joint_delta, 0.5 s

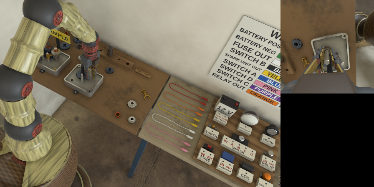R joints -7 5 37 103 0 34 101, 505 57 67, 0 0 -100, -100 8 0, 20. Torso joints 172. Base. Camera -192 -467 1169, 56 18 -81, 50 -85 16

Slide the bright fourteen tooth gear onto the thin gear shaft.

R501502500499500500500515 B500500500
